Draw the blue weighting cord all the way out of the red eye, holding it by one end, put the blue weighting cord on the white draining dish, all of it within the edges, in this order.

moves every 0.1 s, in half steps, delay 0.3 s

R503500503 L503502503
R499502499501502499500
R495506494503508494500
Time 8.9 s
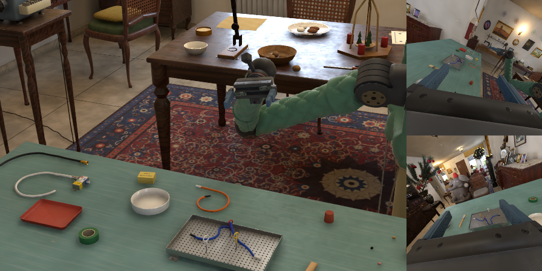C527 R527678638472507404405514529110e541762784 L644682556406507534532479593110e767774571

R488512484508516490500
R481514474512522486500
R477518466514528482500
R475522463514530482494
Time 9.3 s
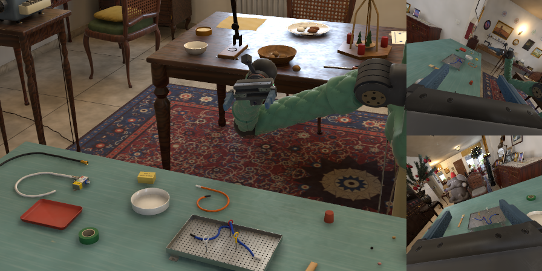C527 R526679637468510406407516533110e540761783 L643682556406507534532479593110e767775572

R473524462514530482500
R473524462515530481491
R472526460517532480500
R474526459515532481488
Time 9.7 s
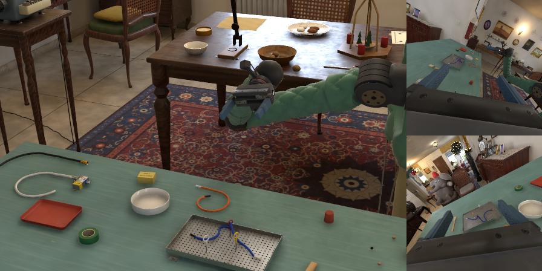C527 R520684629453523415418523552104e531750778 L643682556406507534532479593110e767775572

R475528458515532481500
R474530456515530481485
R472532455517530480500
R472532455517530480484
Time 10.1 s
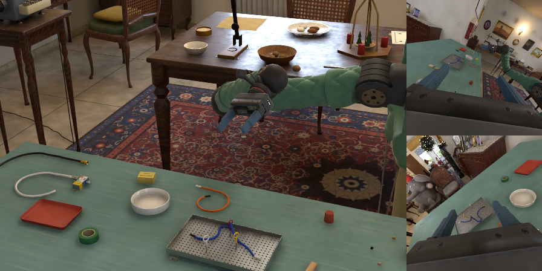C527 R514690620440539431435527571083e519730770 L643682556406507534532479593110e767775572

R472534455515532481500
R472536455515530481485
R474540453515530481500
R471542453514530479489e497344381
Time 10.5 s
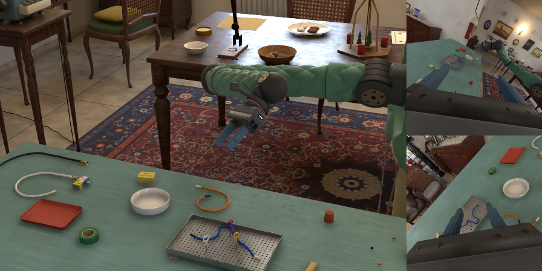C527 R507697610433556450457526587052e511703759 L643682556406507534532479593110e767775572

R471546453514530479500e503364370
R470552452517530480500e507384359
R470558452517530480500e511400355
R468564453515530481500
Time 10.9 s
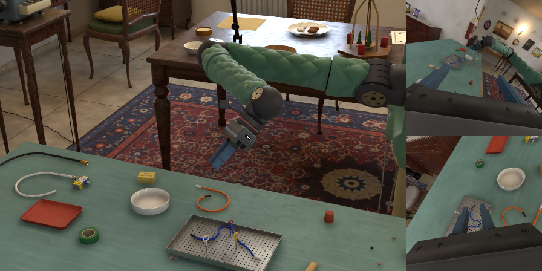C527 R501706600433569472481520596026e509675745 L644682556406507534532479593110e767774572

R466570460515530481500
R466580463515530481497
R469586472512524484500
R470590482508518488497e508512381
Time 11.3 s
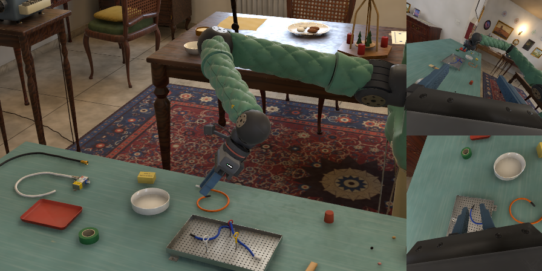C527 R494719589440580495505510599026e510659724 L643682556406507534532479593110e767774572

R475578493505510493500e504524407
R484558501e508510422
R494528503e512496433
R500506503499500501500
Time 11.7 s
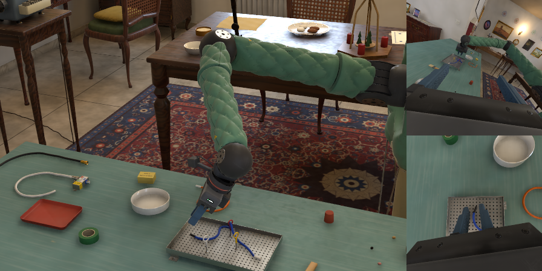C527 R487738583450586511522500598023e512655706 L643682556406507534532479593110e767774571

hold
hold
hold
hold
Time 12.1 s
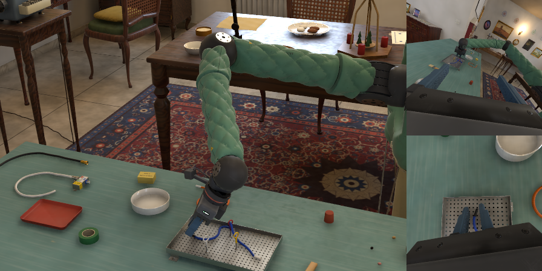C527 R485743583450586511523500597023e512656703 L644682556406507534532479593110e768774571

hold
R501496507
hold
hold
hold
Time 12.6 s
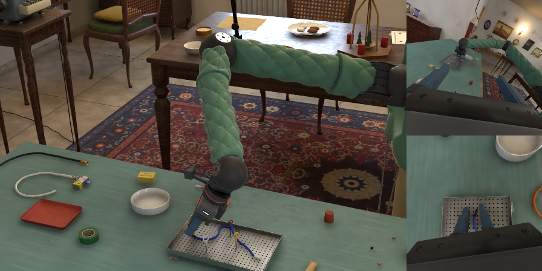C527 R485743583450586511523500597023e512656703 L643682556406507534532479593110e767774571

R503498503
R503500506
R504504507
R505506509
R505508509
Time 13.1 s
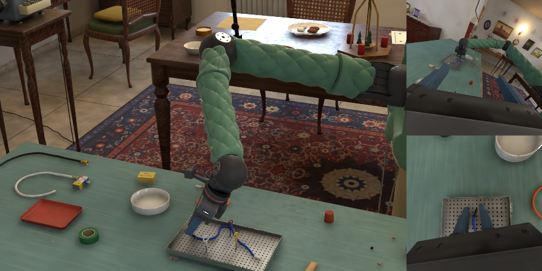C527 R485743583450586511523500597023e512656704 L643682556406507534532479593110e767774571

R504508507
R503508506
R501508504
R501508504
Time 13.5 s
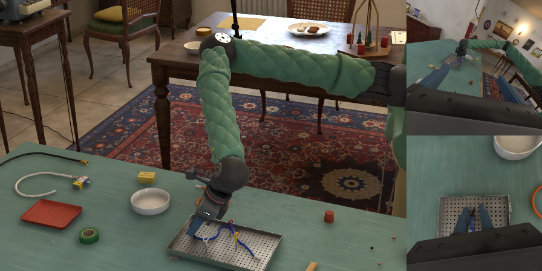C527 R486745585450586511523500597023e512657704 L644682556406507534532479593110e767774571

R501508504
R504500502 L503502503
R503500503
hold
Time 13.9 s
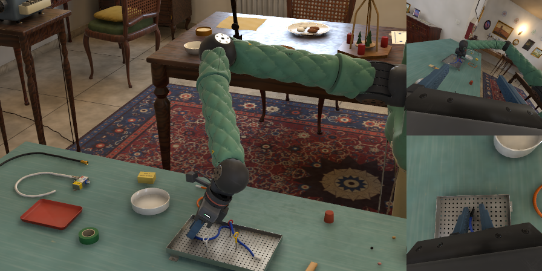C527 R486747585450586511523500597023e512657704 L644682556406507534532479593110e767774571

hold
hold
hold
R501500504500500500477
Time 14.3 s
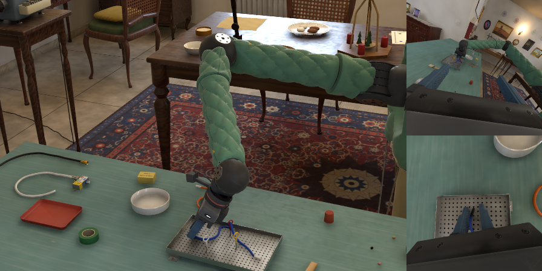C527 R486747585450586511523500597023e512657704 L643682556406507534532479593110e768775572

R500500506
hold
hold
hold
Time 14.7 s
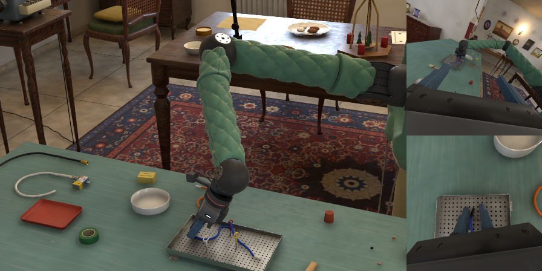C527 R486747585450586511522500597021e512657704 L644682556406507534532479593110e768775572

hold
R500480503
R498458504
R498426510
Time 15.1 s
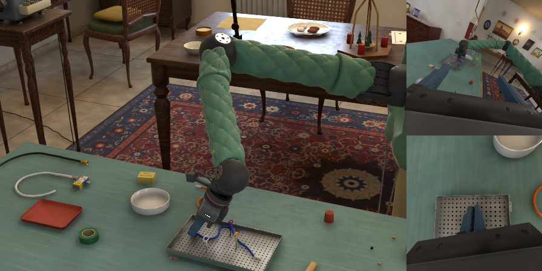C527 R486747585450586512523500597005e512657704 L644682556406507534532479593110e768775572

R498404515
R495390524e509476483
R490386531501498501500e509478489
R486390535501494504500e509478492
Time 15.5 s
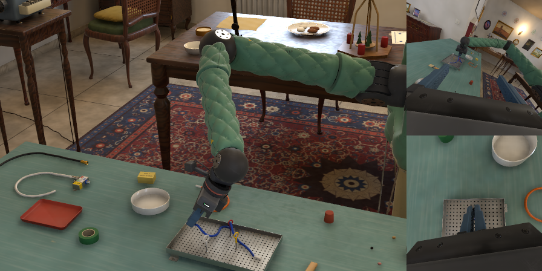C527 R485736586450586511522500597005e512655706 L643682556406507534532479593110e768775572

R484386533501492507500e509476492
R486386535501490510500
R488388535501488513500
R487392533502486514500
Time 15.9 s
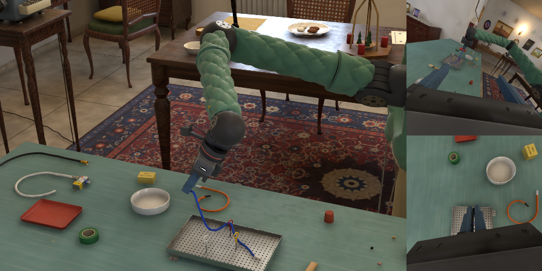C527 R483713591448585509519501598005e513651716 L644682556406507534532479593110e768775572

R489400532502486511500
R489410529502486511500e508478485
R492420527501488510500e507480480
R490424525501490510500e508476479
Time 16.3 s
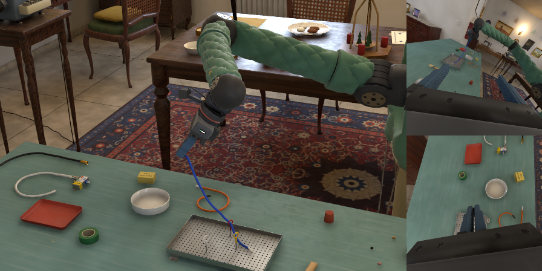C527 R480690597441580505510501600005e513649726 L644682556406507534532479593110e768775572

R492426524501490510500e508472476
R492426524501490510500
R493426525501490507500
R492430527501492507500
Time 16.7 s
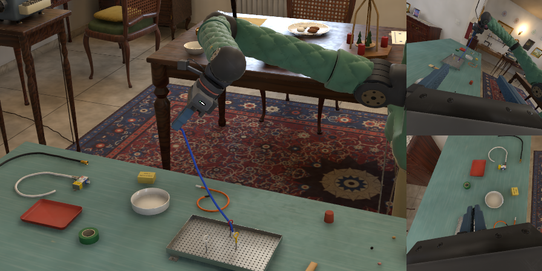C527 R477674602435576500501501600005e514648733 L643682556406507534532479593110e768775572

R486430529501492507500
R474440534501492507500
R464452541500494506500
R452468549500496506500e496506490
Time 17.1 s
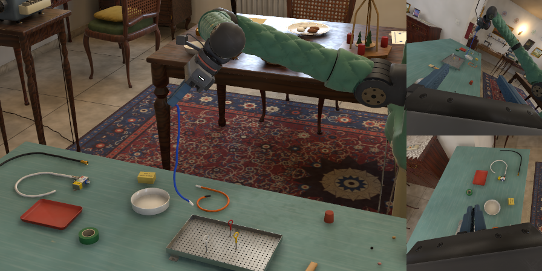C527 R475659607431573495494501600005e515647738 L644682556406507534532479593110e768775572

R448484550e493514490
R445496547500498503500
R447500546
R451502544
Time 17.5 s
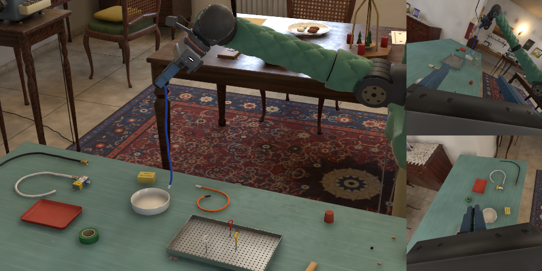C527 R466650615429570492490500599005e515651743 L644682556406507534532479593110e768775572

R460500539
R469500531
R475498526
R487500515
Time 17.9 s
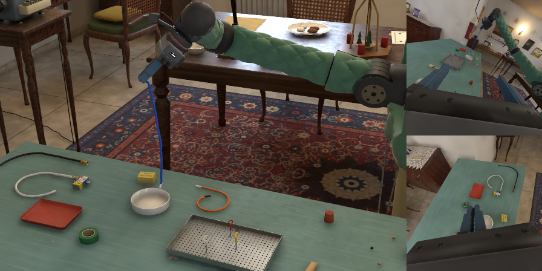C527 R455651624429570492489500599005e513660748 L643682556406507534532479593110e768775572

R497500508
hold
hold
hold
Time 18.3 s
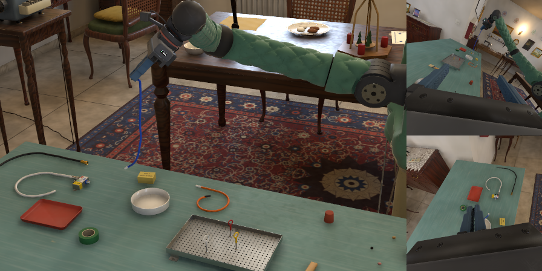C527 R450651627429570492489500599005e512664750 L643682556406507534532479593110e768775572

hold
R506498503
hold
R506498503
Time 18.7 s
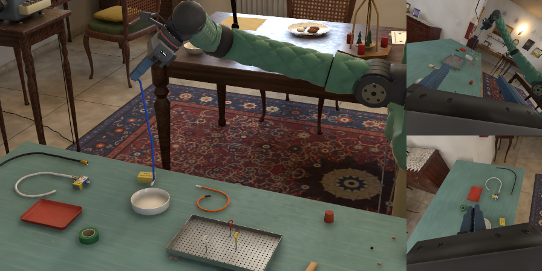C527 R450651627429570492489500599005e512664750 L643682556406507534532479593110e768775572

hold
hold
hold
hold
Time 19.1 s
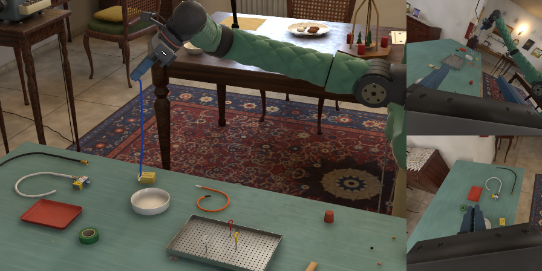C527 R451651627429570492489500599004e512664750 L644682556406507534532479593110e768775572

hold
hold
hold
hold
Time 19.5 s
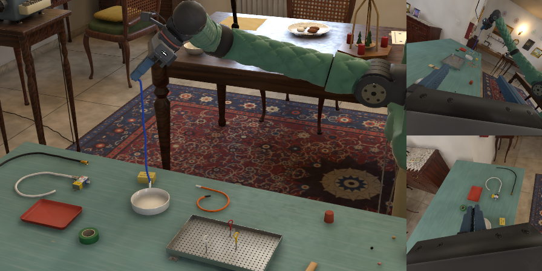C527 R451651627429570492489500599004e512664750 L643682556406507534532479593110e768775572

hold
hold
hold
hold
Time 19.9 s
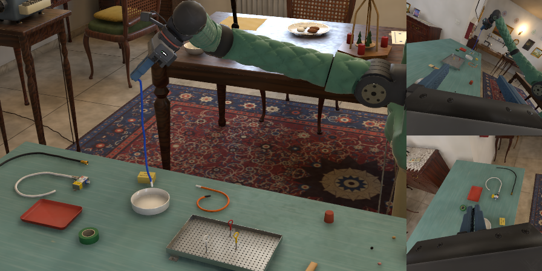C527 R451651627429570492489500599004e512664750 L644682556406507534532479593110e768775572

hold
hold
hold
hold
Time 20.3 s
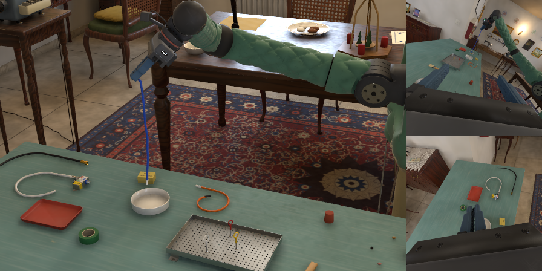C527 R451651627429570492489500599004e512664750 L644682556406507534532479593110e768775572

hold
hold
hold
hold
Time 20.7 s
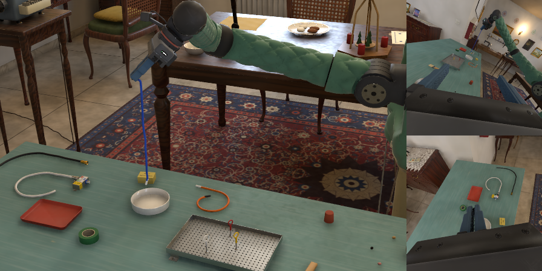C527 R451651627429570492489500599004e512664750 L644682556406507534532479593110e768775572

hold
hold
hold
hold
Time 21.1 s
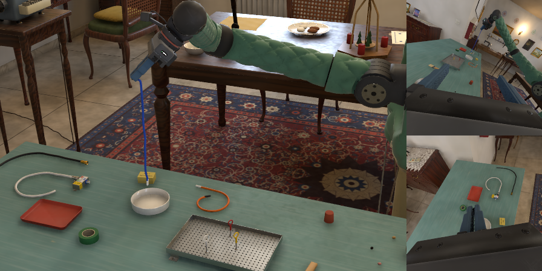C527 R451651627429570492489500599004e512664750 L644682556406507534532479593110e768775572

hold
hold
hold
hold
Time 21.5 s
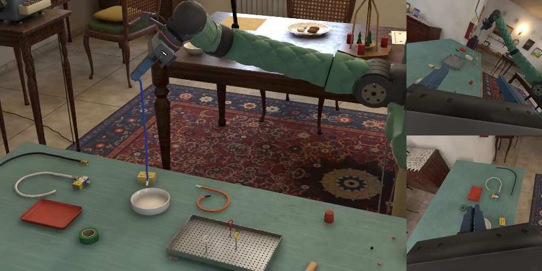C527 R451651627429570492489500599004e512664750 L644682556406507534532479593110e768775572

hold
hold
hold
hold
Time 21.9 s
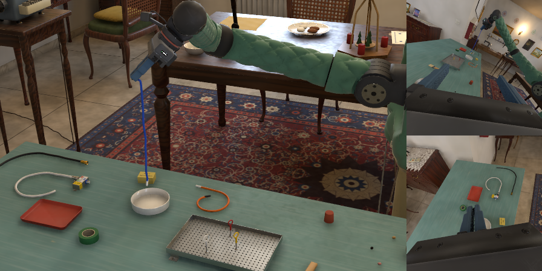C527 R451651627429570492489500599004e512664750 L644682556406507534532479593110e768775572

hold
hold
hold
hold
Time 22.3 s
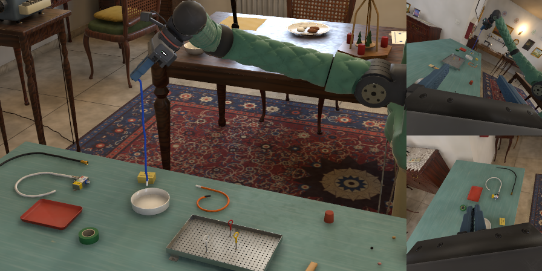C527 R451651627429570492489500599004e512664750 L644682556406507534532479593110e768775572

hold
hold
hold
hold
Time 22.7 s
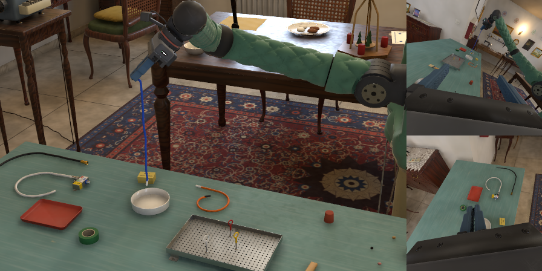C527 R451651627429570492489500599004e512664750 L644682556406507534532479593110e768775572

hold
hold
hold
hold
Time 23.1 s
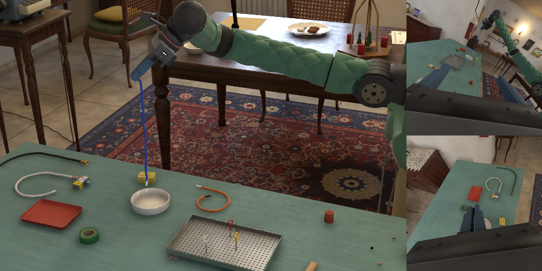C527 R451651627429570492489500599004e512664750 L644682556406507534532479593110e768775572

hold
hold
hold
hold
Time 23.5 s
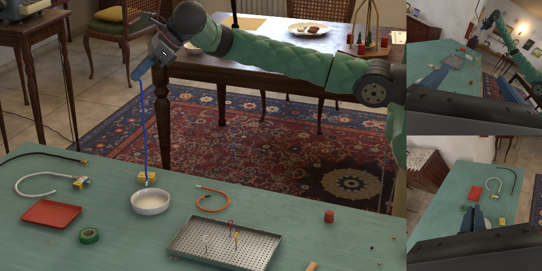C527 R451651627429570492489500599004e512664750 L644682556406507534532479593110e768775572

hold
hold
hold
hold
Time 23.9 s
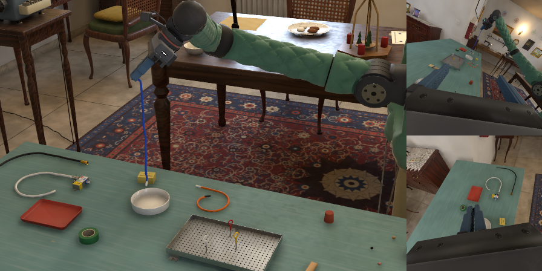C527 R451651627429570492489500599004e512664750 L644682556406507534532479593110e768775572

hold
hold
hold
hold
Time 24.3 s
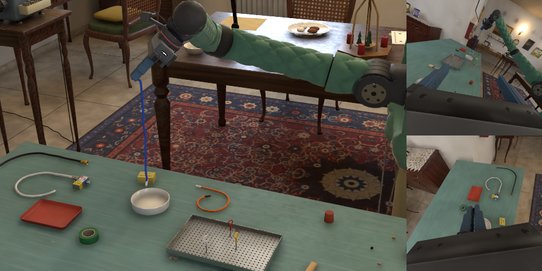C527 R451651627429570492489500599004e512664750 L644682556406507534532479593110e768775572

hold
hold
R504514504
R504534504
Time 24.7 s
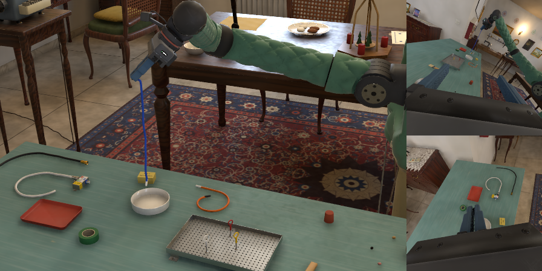C527 R451651627429570492489500599004e512664750 L644682556406507534532479593110e768775572

R501558504
R501574504
R501588504e492518483
R501594504e492520483
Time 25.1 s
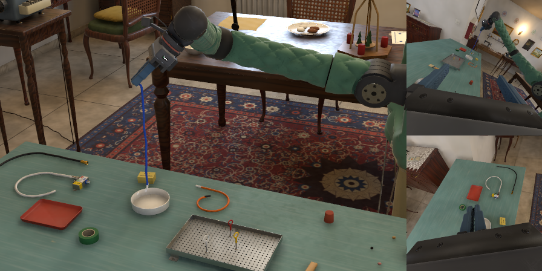C527 R451656627428569492489500599004e512666751 L644682556406507534532479593110e768775572

R504598504
R504600504
R504598504
R501596504
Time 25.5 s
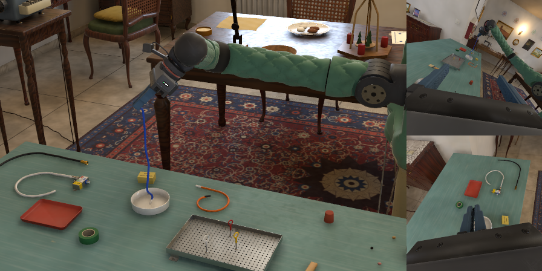C527 R450674627429569492489500599004e510679753 L643682556406507534532479593110e768775572

R501598504
R503598503
R504600504
R504598504
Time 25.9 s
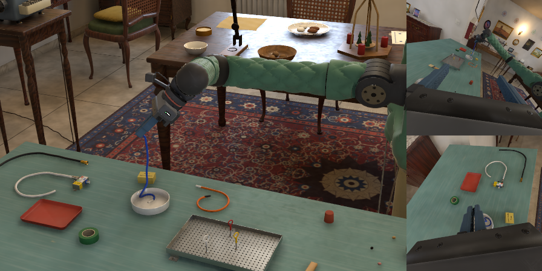C527 R450695627428569492489500599004e510693755 L644682556406507534532479593110e768775572

R504596504500498500500
R506600503
R506596503
R503586503
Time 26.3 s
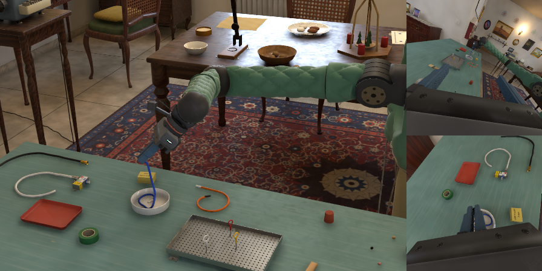C527 R450716627429570492489500599004e510704757 L643682556406507534532479593110e768775572

R504576504
R506558503
R506542503
R506528503
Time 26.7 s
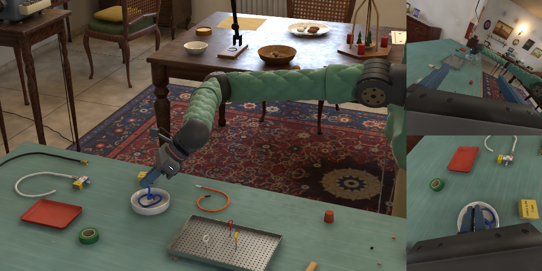C527 R450736627429570492489500599004e512711759 L643682556406507534532479593110e768775572

R506516503
hold
hold
hold
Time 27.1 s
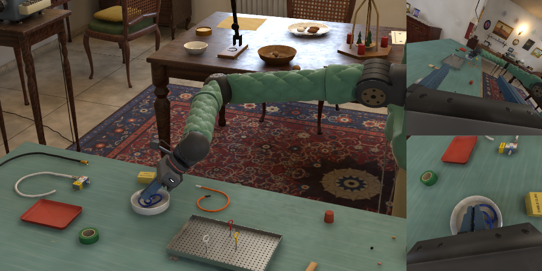C527 R450745628429570492489500599004e512714760 L644682556406507534532479593110e768775572

hold
hold
R504496502
hold
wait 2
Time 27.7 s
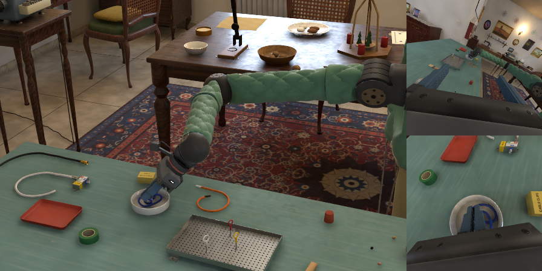C527 R450745627429570492489500599004e512714760 L644682556406507534532479593110e768775572

R507496505500498500518
hold
hold
R506498503
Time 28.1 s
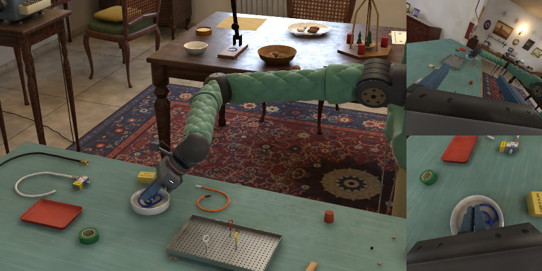C527 R450745627429570492489500599004e512713760 L644682556406507534532479593110e768775572

R506488503
R508470503
R518446505500498500524
R532422506e482394471
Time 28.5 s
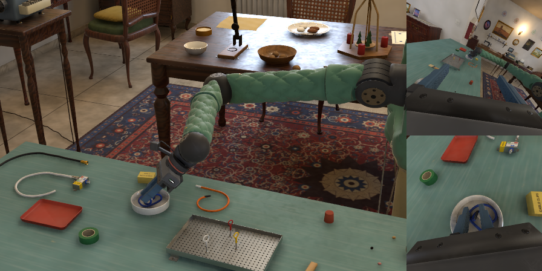C527 R450745627429570492489500599022e512713760 L643682556406507534532479593110e768775572

R544410506500498500540
R552410504501498501540
R545426505501500501540
R537446505500500500523
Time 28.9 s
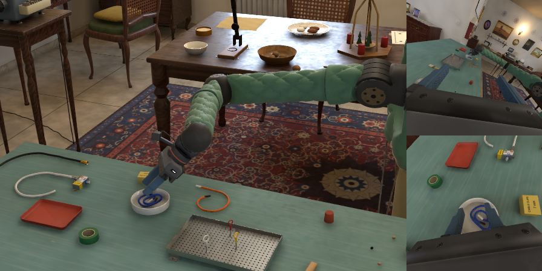C527 R453735628429570492489500599046e512713760 L643682556406507534532479593110e768775572

R524470505
R513486505
hold
hold
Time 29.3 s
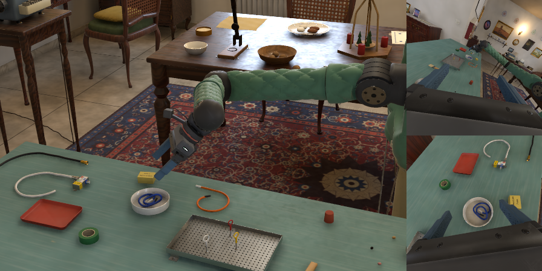C527 R462719628429570492489500599110e512710759 L644682556406507534532479593110e768775572

hold
hold
R504500502
hold
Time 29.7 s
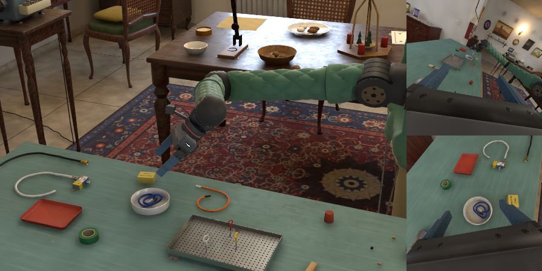C527 R463718629429570492489500599110e512710759 L643682556406507534532479593110e768775572

R504500502
R504500502
hold
hold
